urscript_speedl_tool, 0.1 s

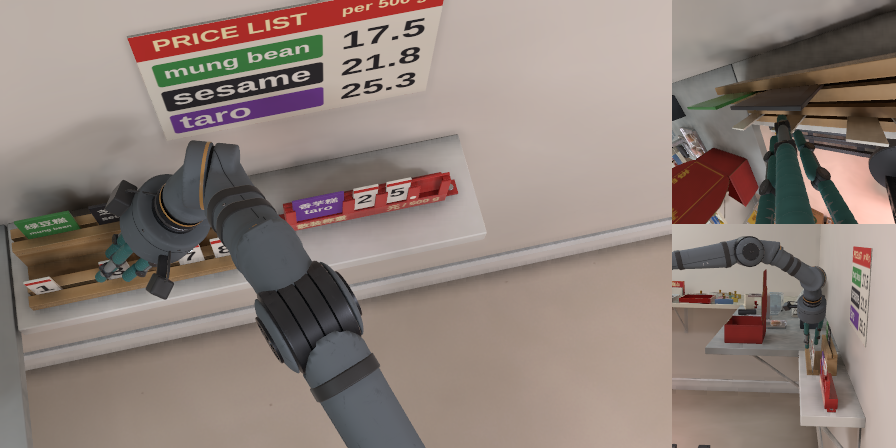R -298 1229 388, -54 83 -10, 59 47 66, 29. Base. Camera 1300, 1 94 34, 100 -1 0

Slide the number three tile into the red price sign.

speedl(in_tool([0.000, 0.000, 0.000, 0.00, 0.00, 0.00]), a=5)
rq_move(196)
set_base([0.000, 0.000, 0.00])
